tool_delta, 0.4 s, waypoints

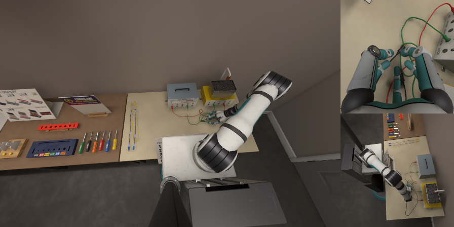R 353 942 414, -65 76 -1, 22 20 95, 38, tips 0 -27 147, 25 -8 147, 16 22 146, -16 22 147, -25 -8 147. Base. Camera 1792, 0 89 45, 100 0 0

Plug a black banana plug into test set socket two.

R497499530504501495490t500504500i496502500m498496500r503497500l504501500
